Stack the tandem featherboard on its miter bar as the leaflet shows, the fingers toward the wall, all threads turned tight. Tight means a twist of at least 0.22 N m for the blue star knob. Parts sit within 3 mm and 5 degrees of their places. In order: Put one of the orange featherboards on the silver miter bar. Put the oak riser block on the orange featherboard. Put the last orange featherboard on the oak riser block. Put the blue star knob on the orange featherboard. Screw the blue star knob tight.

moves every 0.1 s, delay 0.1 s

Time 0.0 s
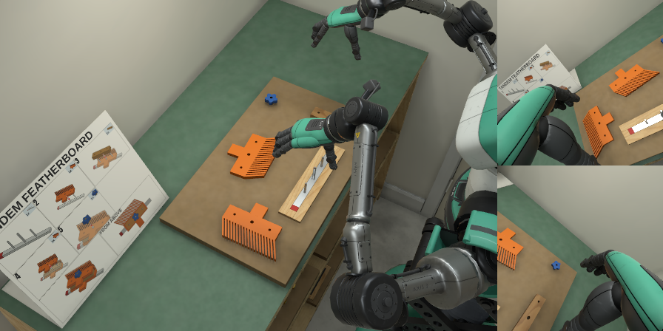C552 R559741528500600500411500545096t515488623i521606624m504606625r487607622l472604602e648737549 L535739439501600500589499454096t515512623i521394624m504394625r487393622l472396602e553727350

hold
B499501496
B498502486
B496504471
R501499500 B494505457
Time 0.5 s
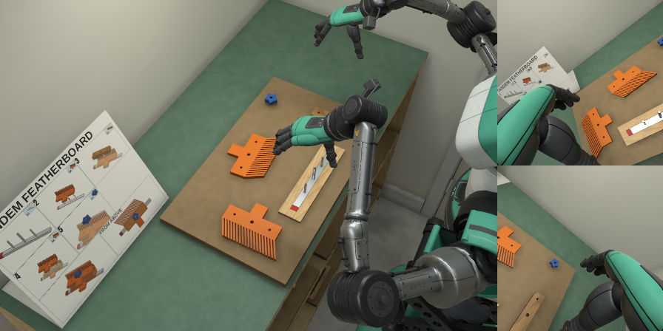C552 R562741530500600500412500548096t515488623i521606624m504606625r487607622l472604602e650737548 L536739442501600500588499452096t515512623i521394624m504394625r487393622l472396602e552727352

B492507445
B491509435
B490510428
B490510425
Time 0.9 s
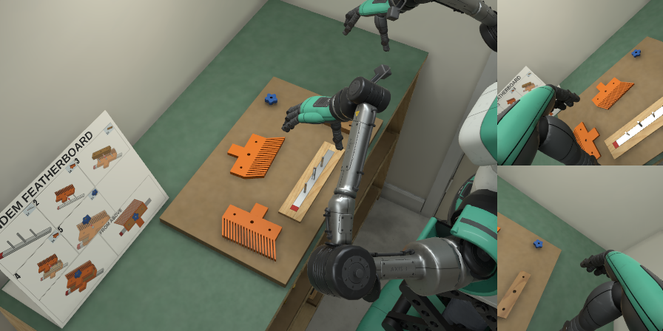C552 R583741540500600500421500562096t515488623i521606624m504606625r487607622l472604602e670737543 L542739457501600500578499438096t515512623i521394624m504394625r487393622l472396602e544727364

B489510424
B490510426
B490509432
L500499499 B492508441
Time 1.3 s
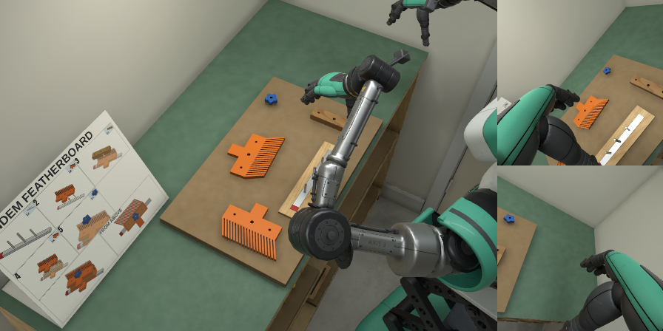C552 R612741546500600500436500577096t515488623i521606624m504606625r487607622l472604602e698737531 L554739475501600499563499422096t515512623i521394624m504394625r487393622l472396602e536727384

B493506452
B495505465
B497503479
hold
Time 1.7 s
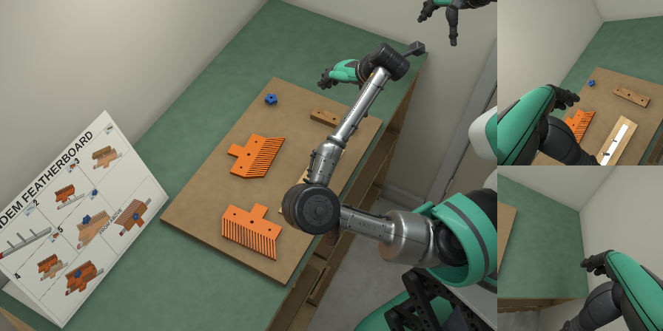C552 R629741547500600500447500585096t515488623i521606624m504606625r487607622l472604602e714737520 L563739483501600499553499415096t515512623i521394624m504394625r487393622l472396602e532727397

hold
hold
hold
hold
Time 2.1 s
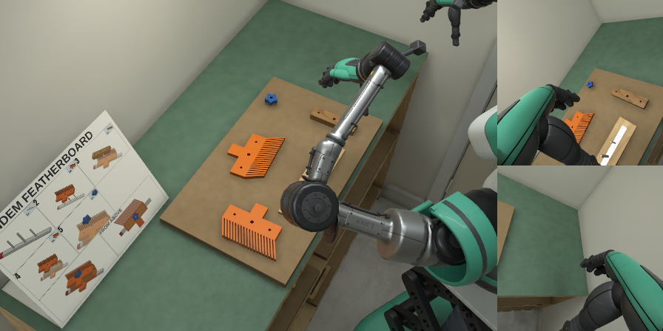C552 R630741548500600500447500585096t515488623i521606624m504606625r487607622l472604602e716737519 L563739484501600499552499415096t515512623i521394624m504394625r487393622l472396602e532727399

L491507500
L480515500500499500500
L469524501500495500500
L463529501500490500500
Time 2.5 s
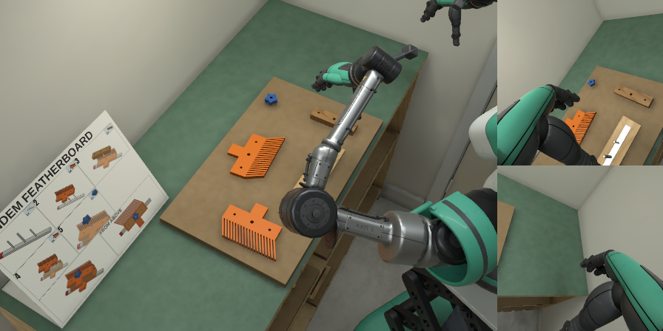C552 R630741547500600500447500585096t515488623i521606624m504606625r487607622l472604602e716737519 L558743484501600499553499415096t515512623i521394624m504394625r487393622l472396602e531729397

L460532501500487500500
L459532501500485500500
L459532501500483501500
L459531501501481501500
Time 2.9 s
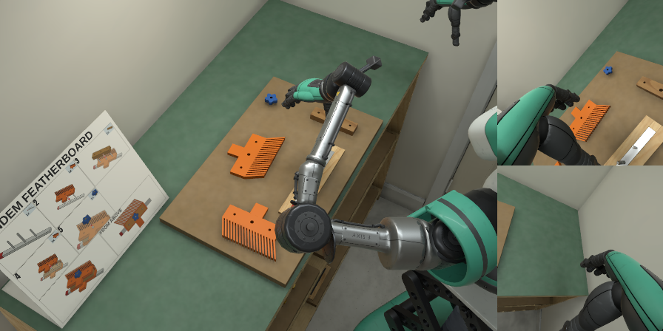C552 R629741547500600500447500585096t515488623i521606624m504606625r487607622l472604602e716737519 L541757485501600499569498427096t515512623i521394624m504394625r487393622l472396602e529736391

L460531501501480501500e498508496
L460532501500480501500e499506499
L461533501500481501500
L462535501500481500500
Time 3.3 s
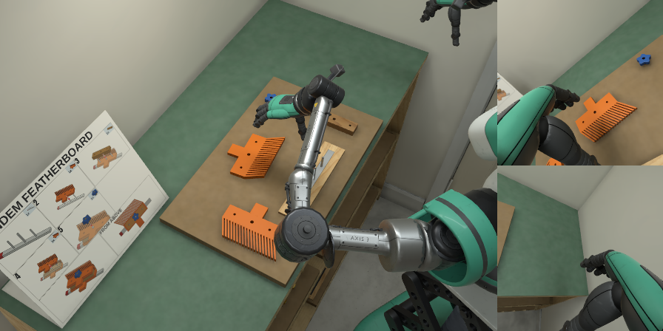C552 R629741547500600500447500585096t515488623i521606624m504606625r487607622l472604602e716737519 L524770485501600500586499449096t515512623i521394624m504394625r487393622l472396602e529740390

L465537501500482501500
L469540502500483501500
L477541501501486501500
L484539501501489501500
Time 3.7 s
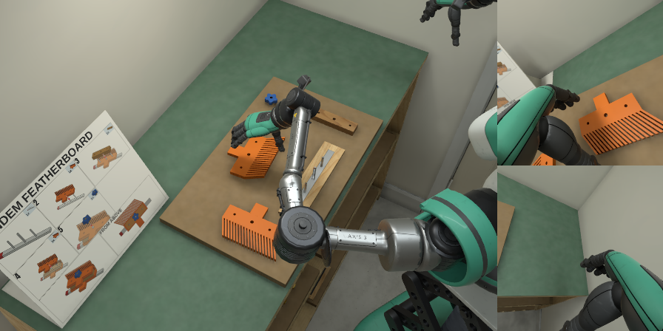C552 R629741547500600500447500585096t515488623i521606624m504606625r487607622l472604602e716737519 L510786486501600499596499473096t515512623i521394624m504394625r487393622l472396602e528744393

L491532500500492501500e500505507
L496523500500495500500
L499512500
L500505500500499500500
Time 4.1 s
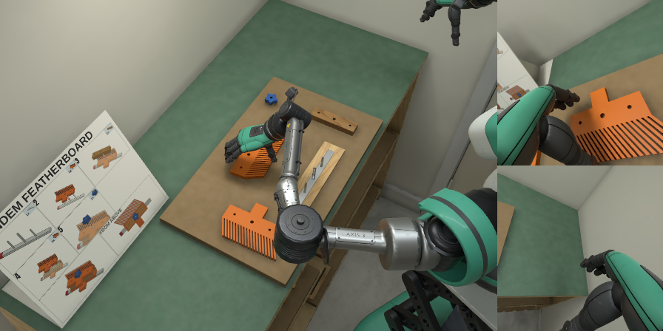C552 R629741547500600500447500585096t515488623i521606624m504606625r487607622l472604602e716737519 L506799486500600500598500483096t515512623i521394624m504394625r487393622l472396602e528747395

hold
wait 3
L501499500
L501498500
hold
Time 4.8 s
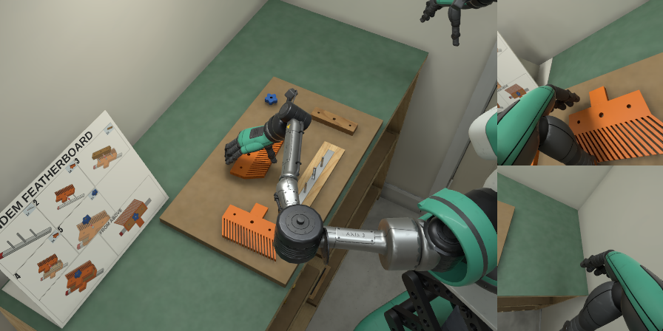C552 R629741547500600500447500585096t515488623i521606624m504606625r487607622l472604602e716737519 L506799486500600500599500483096t515512623i521394624m504394625r487393622l472396602e528748395

hold
hold
L502506501
L503511502499500499500
L503514501
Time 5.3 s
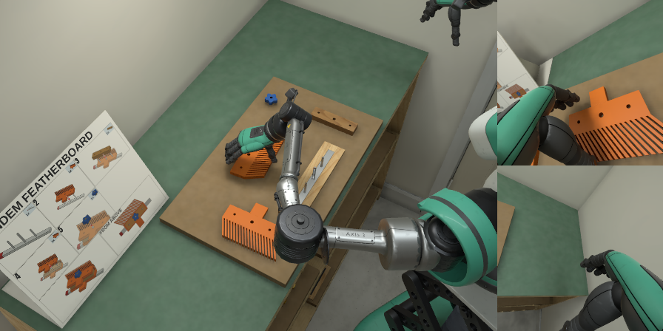C552 R629741547500600500447500585096t515488623i521606624m504606625r487607622l472604602e716737519 L507799486500600500599500483096t515512623i521394624m504394625r487393622l472396602e528748396

L501513500
L500512500
L500508500
hold
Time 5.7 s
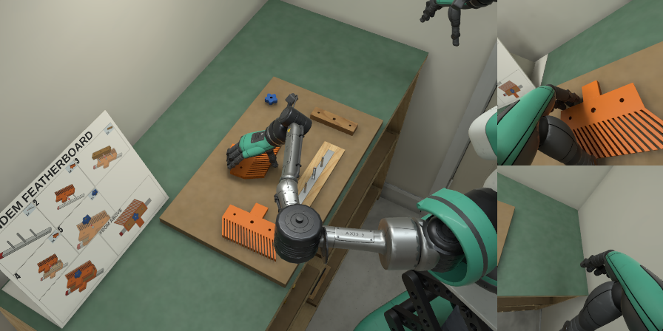C552 R629741547500600500447500585096t515488623i521606624m504606625r487607622l472604602e716737519 L507805486501600499599499483096t515512623i521394624m504394625r487393621l472396602e528749397

hold
L500501500
hold
Lt500498501i500502501m500503500r500504500l500502501
Lt500496501i500505501m500505500r500506500l500503502
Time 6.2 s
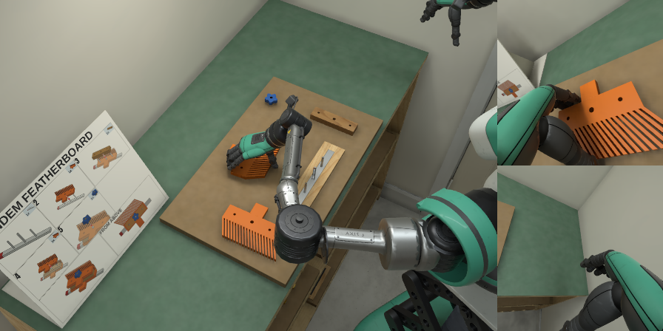C552 R630741547500600500447500585096t515488623i521606624m504606625r487607622l472604602e716737519 L507806486501600499599499483096t515512623i521394624m504394625r487393621l472396602e528750397

Lt500496501m500506500r500501500
Lt500494501i500506501m500506501
Lt500498501i500505500m500507501l500503502
Li500505500l500504502
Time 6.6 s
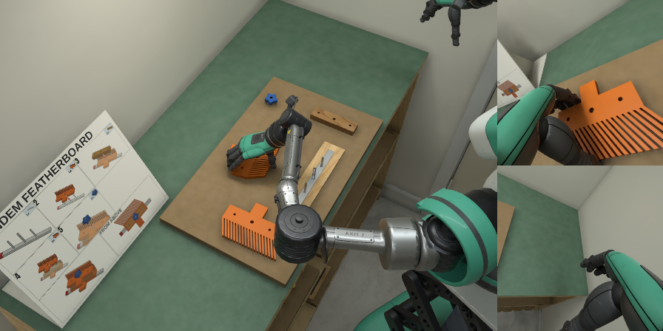C552 R629741547500600500447500585096t515488623i521606624m504606625r487607622l472604602e716737519 L507806486500600499599499483094t515507624i521401626m504396625r487394621l472399604e528750397

Li500499500
Lm500506500
Ll500502501
Lm500501500r500501500
Lt500486503i500507501m500503501r500502501
Lt500473503i500513502m500507501r500504501
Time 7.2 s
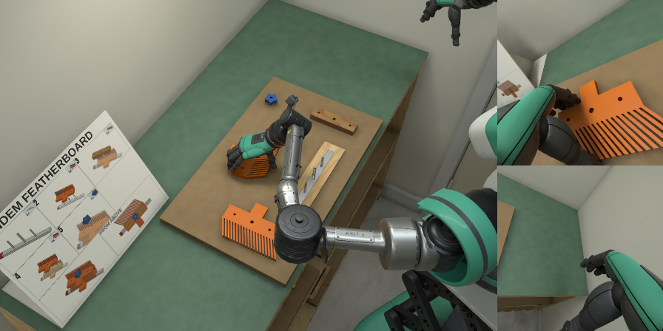C552 R629741547500600500447500585096t515488623i521606624m504606625r487607622l472604602e716737519 L507806486501600499599499483094t515509624i521401626m504399625r487394621l472403606e528750397

L500499499t501465502i499517502m500511501r500505501
L500488499m500512501
L500475499500502500500i499518502m500513501r500506501
L502466500500514500500t499470501
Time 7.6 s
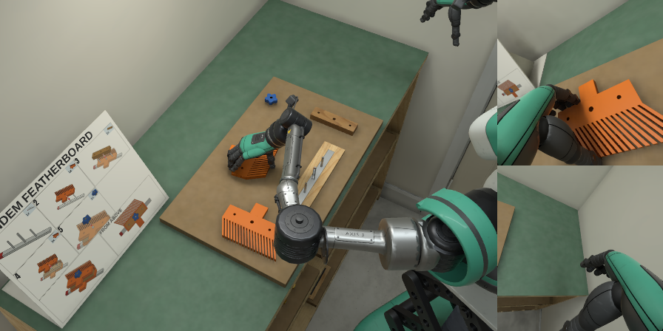C552 R629741547500600500447500585096t515488623i521606624m504606625r487607622l472604602e716737519 L507805486501600499599499483088t516503625i521402626m503399625r487395621l472404607e528749396

L505464499500528500500r501506501
L509469498500537500500
L511476497500540500500
L512484497500540500500t497469501i500517501m501511500e502497474
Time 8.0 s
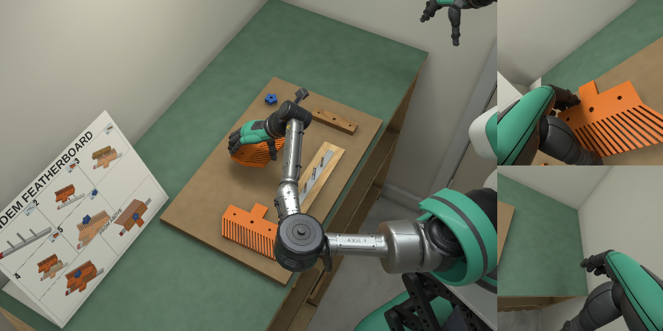C552 R629741547500600500447500585096t515488623i521606624m504606625r487607622l472604602e716737519 L509791486501600498587499451088t517504625i521403626m503400625r487396621l472404607e528747389

L513487498501541500500e503498477
L515490498501541500500e503501481
L516491497501541500500
L517495496500541499500
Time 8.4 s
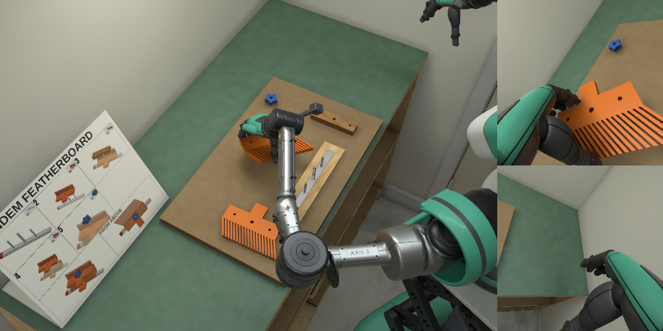C552 R629741548500600500447500585096t515488623i521606624m504606625r487607622l472604602e715737519 L515786485499600498545499411088t515505625i521404626m504400625r487396621l472404607e529747379

L516497497500541499500
L516499498500541499500
L516499498500541499500
L517500497500541499500
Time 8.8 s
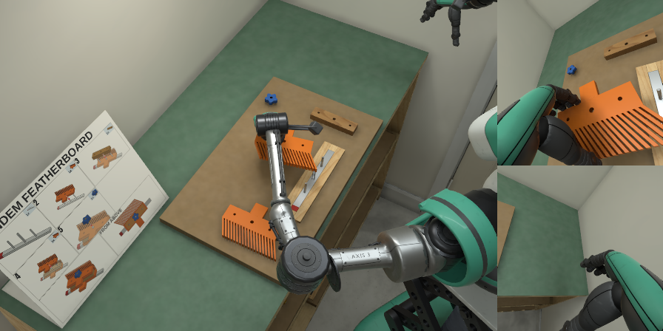C552 R629741547500600500447500585096t515488623i521606624m504606625r487607622l472604602e716737519 L521784484499600499488499401088t515505625i521404626m504400625r487396621l472404607e529748378

L517500497500541499500
L517500497500541499500e497498525
L517500498499541499500
L518499498499541499500
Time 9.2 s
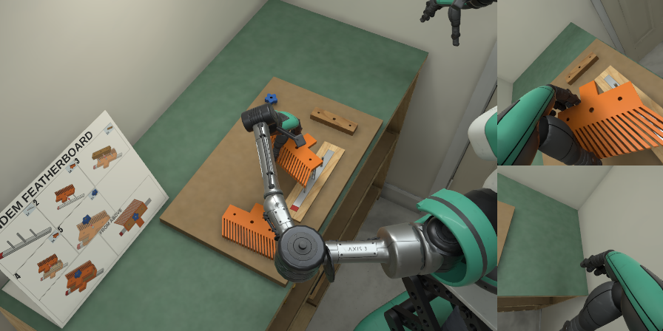C552 R629741547500600500447500585096t515488623i521606624m504606625r487607622l472604602e715737519 L528784482499600501435500424088t515505625i521404626m504400625r487396621l472404607e528748386

L519500497499541499500
L520501496499541499500
L521501497499540500500e503498533
L521502497498538500500e505497529
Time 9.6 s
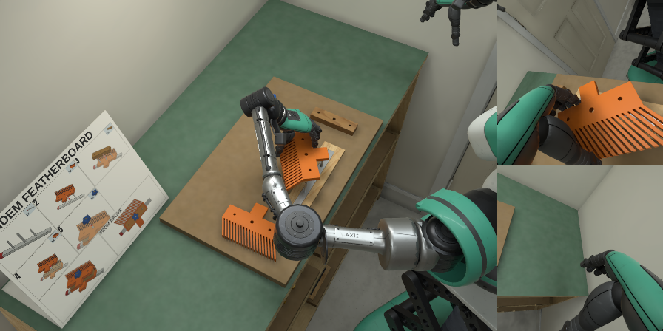C552 R629741547500600500447500585096t515488623i521606624m504606625r487607622l472604602e715737519 L536784481500600501403501474088t515505625i521404626m504400625r487396621l472404607e528748398

L521504497498535500500e505498526
L517506497499527500500
L512507498499519500500
L506503498499510500500
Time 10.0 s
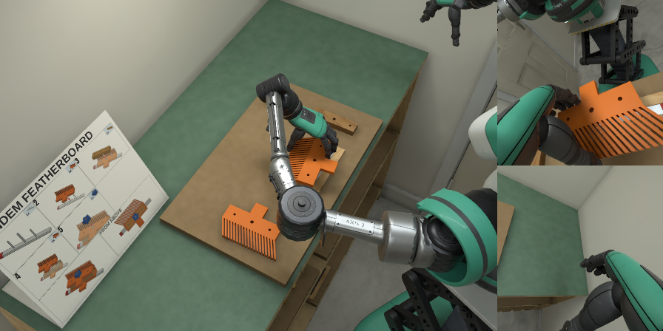C552 R630741547500600500447500585096t515488623i521606624m504606625r487607622l472604602e716737519 L544786480501600500403501523088t515505625i521404626m504400625r487396621l472404607e530748408

L502501499
hold
hold
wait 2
L500500500499500500500
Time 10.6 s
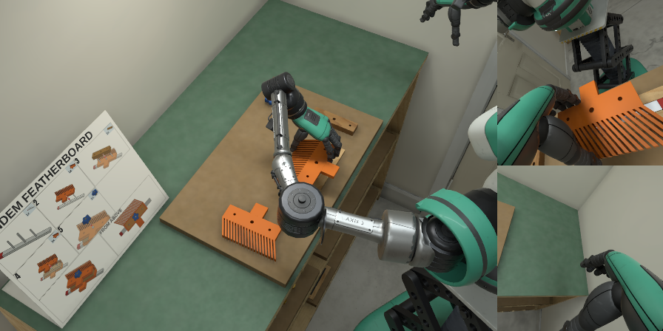C552 R629741547500600500447500585096t515488623i521606624m504606625r487607622l472604602e716737519 L545787480501600499405501531088t515505625i521404626m504400625r487396621l472404607e530748410

L500503501498500501500
L500505501497500501500
L500505501
L500505500
